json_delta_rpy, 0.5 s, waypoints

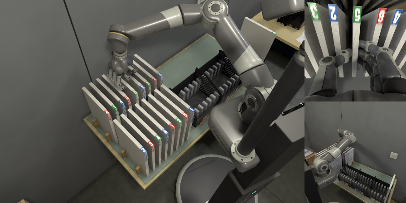R 522 427 312, -2 6 -100, -30 95 6, 11, tips 0 -19 176, 30 16 178, 0 16 178, -30 16 178. Base. Camera -269 612 1261, 53 -23 -82, -42 -91 -2

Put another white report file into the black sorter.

{"arm": {"position": {"x": -0.2, "y": 1.6, "z": 21.8}, "rotation": {"roll": 0.0, "pitch": 0.0, "yaw": 0.1}, "grip": 0.00, "thumb": {"thumb_x": 0.0, "thumb_y": 20.6, "thumb_z": -9.8}, "index": {"index_x": 0.0, "index_y": -10.9, "index_z": -4.8}, "middle": {"middle_x": 0.0, "middle_y": -11.1, "middle_z": -4.1}, "ring": {"ring_x": 0.0, "ring_y": -11.1, "ring_z": -4.1}}}
